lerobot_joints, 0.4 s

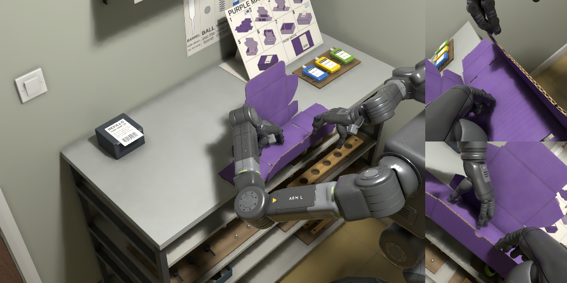R joints 63 28 -76 140 27 -110 84, 343 -43 987, 14 3 -99, 98 11 14, 78, tips 15 7 126, 21 97 127, 4 102 125, -12 99 122, -27 96 106. L joints 57 28 -53 83 85 -77 -51, 491 74 915, 4 -1 -100, 3 100 -1, 94, tips 15 7 124, 21 -106 124, 3 -98 124, -12 -102 122, -28 -101 104. Torso joints 326. Base. Camera -369 1063 2177, 55 -48 -68, -68 -74 -3
{"right_j1.pos": 63.4, "right_j2.pos": 27.5, "right_j3.pos": -75.6, "right_j4.pos": 140.5, "right_j5.pos": 26.7, "right_j6.pos": -110.1, "right_j7.pos": 83.9, "right_grip.pos": 81, "right_thumb_x.pos": 15.1, "right_thumb_y.pos": 6.7, "right_thumb_z.pos": 126.1, "right_index_x.pos": 20.9, "right_index_y.pos": 97.3, "right_index_z.pos": 126.5, "right_middle_x.pos": 4.2, "right_middle_y.pos": 102.4, "right_middle_z.pos": 125.3, "right_ring_x.pos": -12.5, "right_ring_y.pos": 98.9, "right_ring_z.pos": 121.6, "right_little_x.pos": -27.2, "right_little_y.pos": 96.0, "right_little_z.pos": 106.5, "left_j1.pos": 56.8, "left_j2.pos": 28.0, "left_j3.pos": -52.5, "left_j4.pos": 83.2, "left_j5.pos": 84.7, "left_j6.pos": -77.4, "left_j7.pos": -50.8, "left_grip.pos": 98, "left_thumb_x.pos": 14.8, "left_thumb_y.pos": 7.4, "left_thumb_z.pos": 124.5, "left_index_x.pos": 20.7, "left_index_y.pos": -105.7, "left_index_z.pos": 123.9, "left_middle_x.pos": 3.5, "left_middle_y.pos": -97.6, "left_middle_z.pos": 123.9, "left_ring_x.pos": -12.2, "left_ring_y.pos": -102.3, "left_ring_z.pos": 121.5, "left_little_x.pos": -27.7, "left_little_y.pos": -101.2, "left_little_z.pos": 104.0, "t1.pos": 325.9, "forward.pos": 0.0, "left.pos": 0.0, "turn_left.pos": 0.0}

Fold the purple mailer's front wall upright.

{"right_j1.pos": 60.7, "right_j2.pos": 48.9, "right_j3.pos": -65.8, "right_j4.pos": 141.1, "right_j5.pos": 35.3, "right_j6.pos": -90.2, "right_j7.pos": 73.9, "right_grip.pos": 77, "right_thumb_x.pos": 15.1, "right_thumb_y.pos": 3.2, "right_thumb_z.pos": 124.7, "right_index_x.pos": 20.9, "right_index_y.pos": 91.7, "right_index_z.pos": 125.7, "right_middle_x.pos": 4.2, "right_middle_y.pos": 90.4, "right_middle_z.pos": 125.4, "right_ring_x.pos": -12.5, "right_ring_y.pos": 91.5, "right_ring_z.pos": 121.7, "right_little_x.pos": -27.6, "right_little_y.pos": 92.6, "right_little_z.pos": 107.7, "left_j1.pos": 56.4, "left_j2.pos": 27.7, "left_j3.pos": -53.5, "left_j4.pos": 82.0, "left_j5.pos": 84.1, "left_j6.pos": -77.6, "left_j7.pos": -51.4, "left_grip.pos": 95, "left_thumb_x.pos": 14.8, "left_thumb_y.pos": 3.3, "left_thumb_z.pos": 125.5, "left_index_x.pos": 20.6, "left_index_y.pos": -105.3, "left_index_z.pos": 124.0, "left_middle_x.pos": 3.6, "left_middle_y.pos": -99.9, "left_middle_z.pos": 125.2, "left_ring_x.pos": -12.2, "left_ring_y.pos": -102.3, "left_ring_z.pos": 121.5, "left_little_x.pos": -28.0, "left_little_y.pos": -101.0, "left_little_z.pos": 103.8, "t1.pos": 325.4, "forward.pos": 0.1, "left.pos": 0.1, "turn_left.pos": 0.0}
